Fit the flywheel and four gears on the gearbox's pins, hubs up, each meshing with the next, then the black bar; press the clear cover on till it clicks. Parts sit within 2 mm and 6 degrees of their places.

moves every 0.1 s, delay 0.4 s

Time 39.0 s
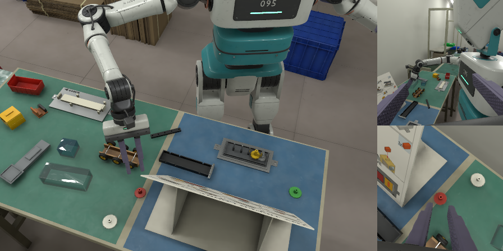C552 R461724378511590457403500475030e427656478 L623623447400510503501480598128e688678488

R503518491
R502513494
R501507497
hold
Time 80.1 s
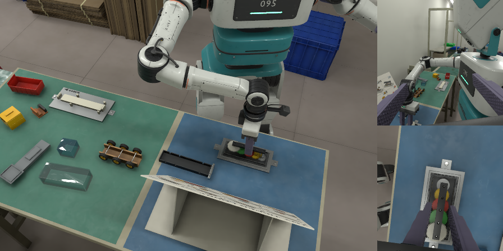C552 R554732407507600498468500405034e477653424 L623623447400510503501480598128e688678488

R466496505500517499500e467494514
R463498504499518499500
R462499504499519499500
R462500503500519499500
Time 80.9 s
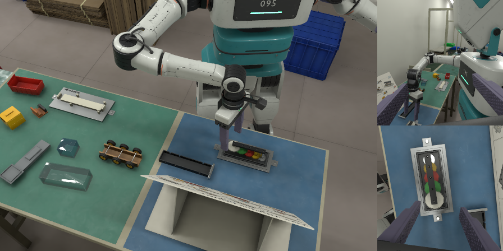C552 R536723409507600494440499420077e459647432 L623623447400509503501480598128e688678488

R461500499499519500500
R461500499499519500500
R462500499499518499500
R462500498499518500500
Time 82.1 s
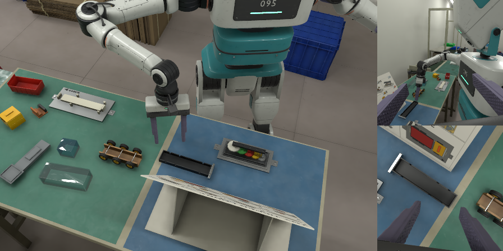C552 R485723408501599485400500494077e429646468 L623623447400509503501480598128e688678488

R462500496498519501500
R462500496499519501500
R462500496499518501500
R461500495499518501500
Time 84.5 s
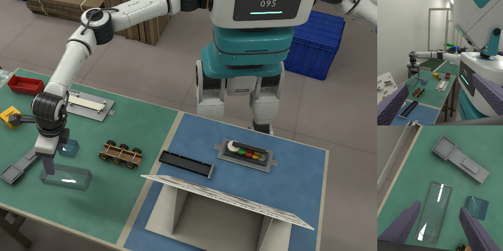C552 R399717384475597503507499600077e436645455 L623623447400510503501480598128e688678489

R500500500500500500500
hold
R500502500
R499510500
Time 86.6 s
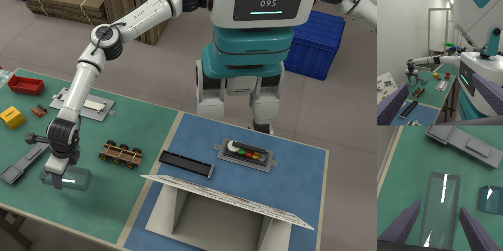C552 R400736382473596505519500598077e441653449 L623623447400510503501480598128e688678488

R500500500500500500490
R500500500500500500490
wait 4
R500487500
R501473500
R506463503500497500500
R511461507500492500500
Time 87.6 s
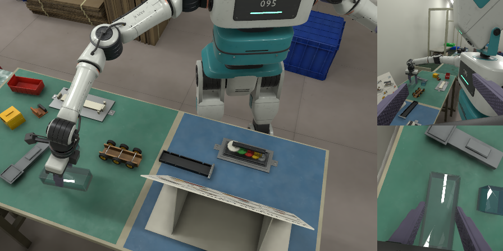C552 R400736382473596505519500598059e441653449 L623623447400510503501480598128e688678488

R519469512500487500500
R525481515501484499500
R529491516501482499500
R530497515501481499500
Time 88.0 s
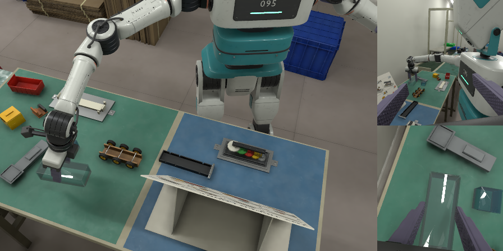C552 R401726383472596504517501599059e438649452 L623623447400510503501480598128e688678488

R530500515501481500500
R530501514501482500500
R530501513500482499500
R531500512500481499500
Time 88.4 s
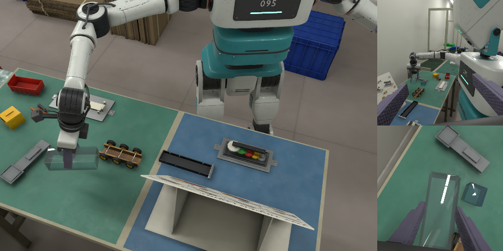C552 R411717389472596498494501600059e430645465 L623623447400509503501480598128e688678488

R532500512500481499500
R532500512501482499500
R532501511501482499500
R532501510501482500500
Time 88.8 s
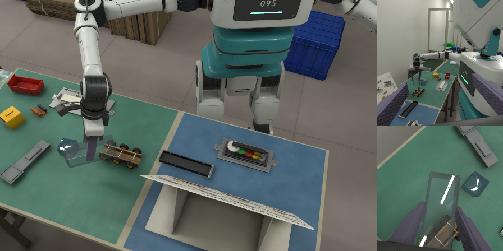C552 R424717395473596490466500594059e426644475 L623623447400509503501480598128e688678488

R532500510500481500500
R533500509500481500500
R533500509500482499500
R534500508501482499500
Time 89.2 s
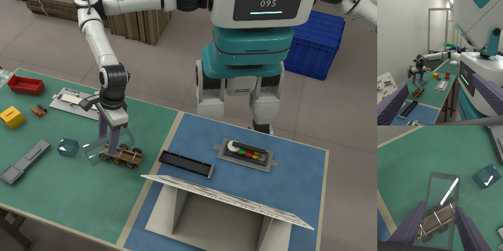C552 R438717400478596483441500581059e425644480 L623623447400510503501480598128e688678488

R534500508501481500500
R534500507500481500500
R534500506500482499500
R534500506500482499500
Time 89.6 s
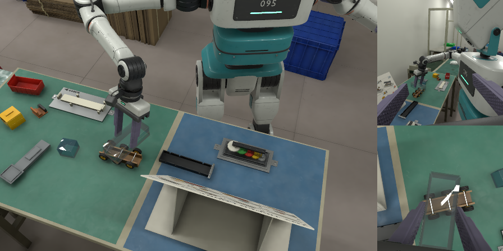C552 R453717404483596477421500561059e424644483 L623623447400510503501480598128e688678488

R535500505500482500500e503498489 Le500500500
R535500505500482500500
R534499504500481500500
R535500504501481500500
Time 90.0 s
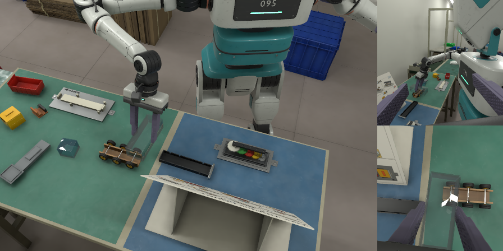C552 R468717407490596474407500536059e425644481 L623623447400510503501480598128e688678488

R535500503500482499500
R535500502500482499500
R535501501500481500500
R536501501500481500500e511499475
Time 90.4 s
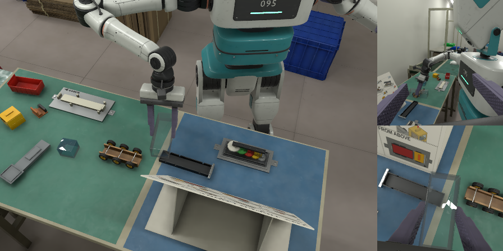C552 R483717410497596472400500509059e426644475 L623623447400510503501480598128e688678488

R536501501500482499500
R535501500500482499500
R534502499500482500500
R534502499500482500500
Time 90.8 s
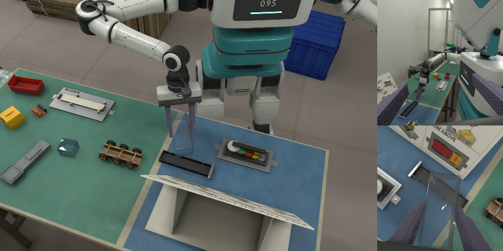C552 R498717411505596473402500480059e430645466 L623623447401510503501480598128e688678489

R535502498500481500500
R535502498500481500500
R535501497500482499500e520499477
R534501497500482499500e522499478
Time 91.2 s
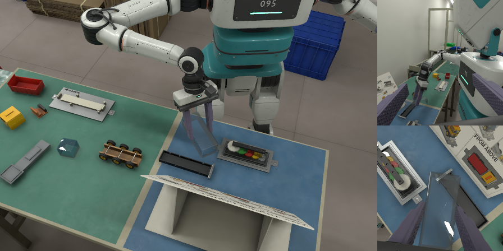C552 R514718411513596475411500454059e436645455 L623623447400510503501480598128e688678488

R534502496500482500500e523501478
R534502496500482500500e524502479
R532501496500482499500e523501482
R529500495499484499500
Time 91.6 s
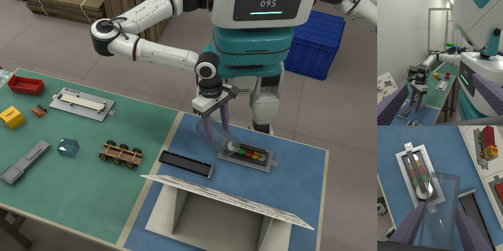C552 R529719410519596480428500431059e445646444 L623623447401510503501480598128e688678488

R524500495499486500500
R520500496500489500500
R515500497500492500500
R510500498500495499500
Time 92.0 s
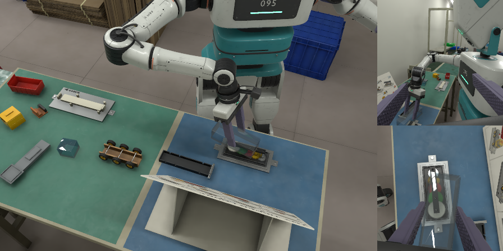C552 R544719408524596487450500414059e455646435 L623623447401510503501480598128e688678488

R505499499500497499500
hold
hold
hold
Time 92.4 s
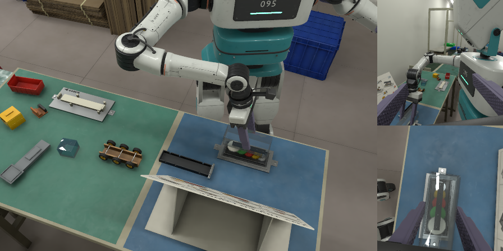C552 R553720407526596491466500406059e463647430 L623623447400510503501480598128e688678488

R500505500
R499510501
R499516501
R500519500
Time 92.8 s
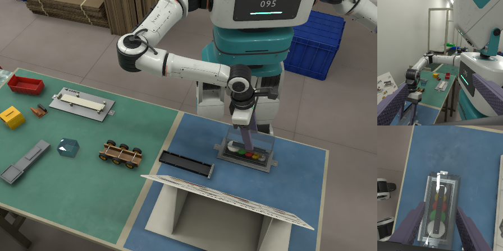C552 R554719406527596491468500405059e464647429 L623623447400510503501480598128e688678488

R500520500
R500517500
R500512500499501501500
R500508500
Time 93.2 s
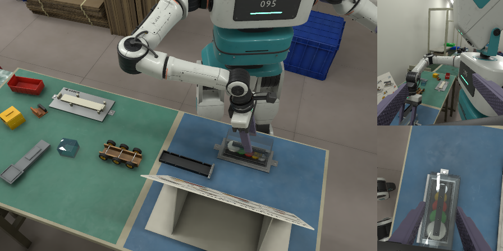C552 R554725407527596492468500405059e464649430 L623623447400510503501480598128e688678488

R500505500500500500500
R500504500
R499504500
R499505500
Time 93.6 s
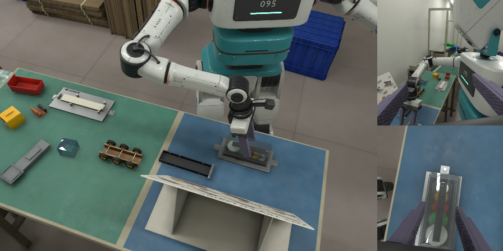C552 R554731407526596491467499405059e465653430 L623623447400510503501480598128e688678488

R500507500
R500509500
R500512500
R500514500
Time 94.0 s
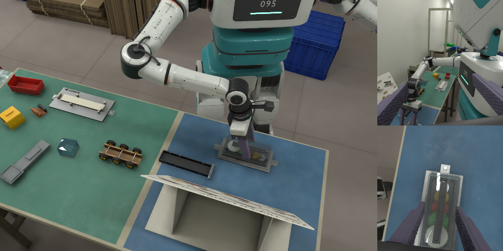C552 R554733407526596491468500405059e465654430 L623623447400510503501480598128e688678488

R500516500
hold
R500517500
hold
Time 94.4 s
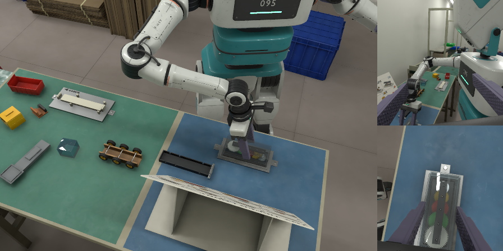C552 R554734407526596491468500405059e465655430 L623623447401510503501480598128e688678488

hold
R500513500
R500509500
R500505500e501497499
R500501500e501496499
R500499500
R500497500
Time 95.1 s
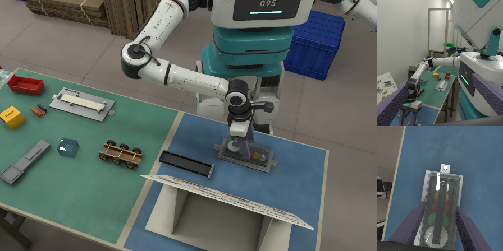C552 R554734407526596491468500405059e465655430 L623623447401510503501480598128e688678488

hold
hold
hold
R500500500
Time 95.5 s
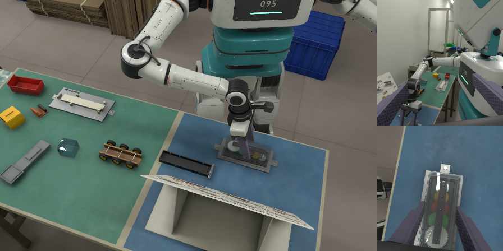C552 R554734407526596491468500405059e465654430 L623623447400510503501480598128e688678488

R500502500
R500503500
R500502500
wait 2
R500502500500500500523
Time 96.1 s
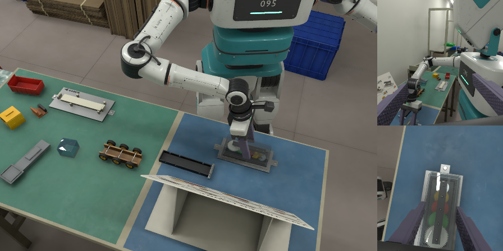C552 R554734407526596491468500405059e465654430 L623623447400510503501480598128e688678488

hold
hold
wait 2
R500501500
hold
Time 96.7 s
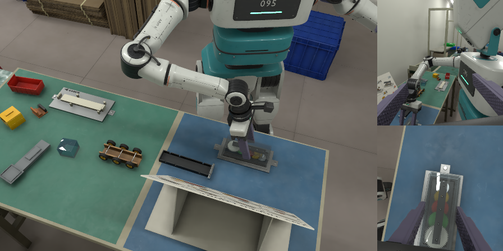C552 R554734407526596491468500405059e465654430 L623623447400510503501480598128e688678488

hold
hold
hold
R500487500
R499474500
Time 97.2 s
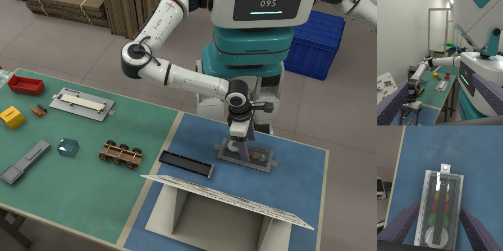C552 R554734407526596491468500405082e465654430 L623623447400509503501480598128e688678488

R496465502
R492462503
R489463504
R487468505
R488475504
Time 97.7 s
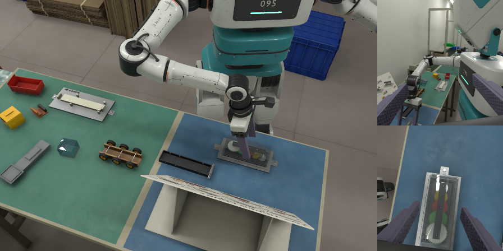C552 R554727407526596491468500405082e464652430 L623623447400510503501480598128e688678488

R491482503
R495490502
hold
hold
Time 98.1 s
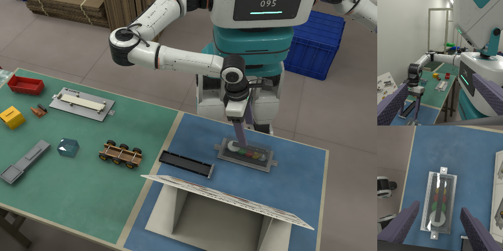C552 R549712409527596491468500405082e459644432 L623623447400509503501480598128e688678488

hold
hold
hold
hold
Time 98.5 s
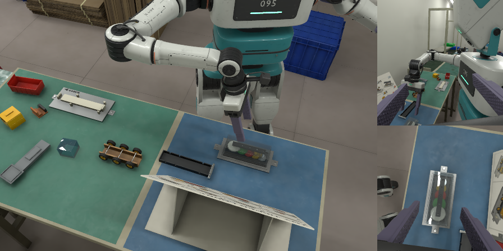C552 R547708409526596491468500405082e456642434 L623623447400509503501480598128e688678488

hold
hold
hold
hold
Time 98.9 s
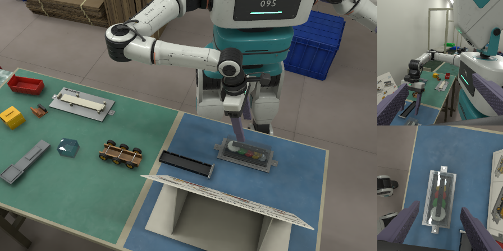C552 R547708409526596491468500405082e456642434 L623623447400510503501480598128e688678488

hold
hold
hold
hold
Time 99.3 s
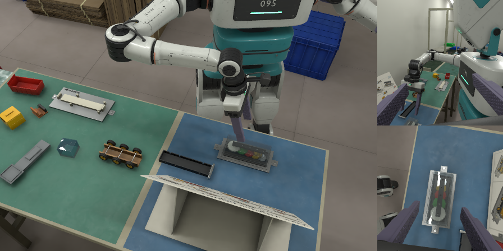C552 R547708409526596491468500405082e456642434 L623623447400510503501480598128e688678488

done
